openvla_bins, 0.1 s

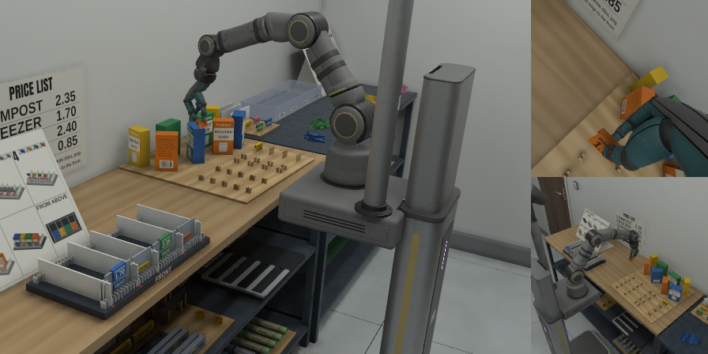R -190 -168 1908, 29 95 12, -84 20 51, 0, tips 13 30 104, 13 47 105, 5 38 53. Base. Camera 757, 6 -93 -36

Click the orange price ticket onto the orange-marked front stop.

124 132 114 131 130 126 0 128 128 128 128 128 128 128 128 128 128 128 128
